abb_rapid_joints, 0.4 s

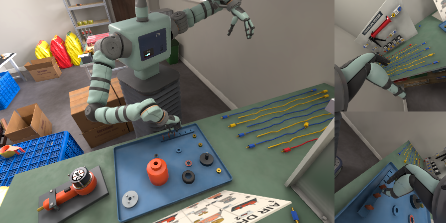R joints 24 44 -16 108 97 -91 -9, 439 -204 48, 0 0 -100, 36 93 0, 7, tips 12 26 104, 13 53 105, 6 36 62. L joints 93 85 -54 124 115 -102 94, 455 234 362, 0 0 -100, -100 0 0, 81, tips 13 10 103, 18 -89 104, 3 -90 105. Torso joints 250. Base. Camera 846 -544 609, -61 47 -64, 67 73 -10
T_ROB_R: MoveAbsJ [24.0,43.5,-16.5,108.1,97.4,-90.9,-8.9], vmax, fine, tool0;
T_ROB_R: g_MoveTo 6.5;
T_ROB_R: Set_thumb [12.3,25.6,104.3];
T_ROB_R: Set_index [12.8,53.0,105.3];
T_ROB_R: Set_middle [5.5,36.4,62.0];
T_ROB_L: MoveAbsJ [92.8,85.1,-54.4,123.7,114.9,-102.5,94.4], vmax, fine, tool0;
T_ROB_L: g_MoveTo 80.6;
T_ROB_L: Set_thumb [12.7,10.3,103.3];
T_ROB_L: Set_index [17.8,-89.1,104.3];
T_ROB_L: Set_middle [3.4,-89.5,105.2];
Set_torso [250.2];
Set_base [0.0,0.0,0.0];

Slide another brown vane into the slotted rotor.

T_ROB_R: MoveAbsJ [23.4,42.7,-16.9,107.2,96.4,-90.2,-10.6], vmax, fine, tool0;
T_ROB_R: g_MoveTo 6.6;
T_ROB_R: Set_thumb [11.8,25.4,105.1];
T_ROB_R: Set_index [12.7,53.1,105.3];
T_ROB_R: Set_middle [5.5,36.6,62.4];
Set_base [0.1,0.0,0.0];
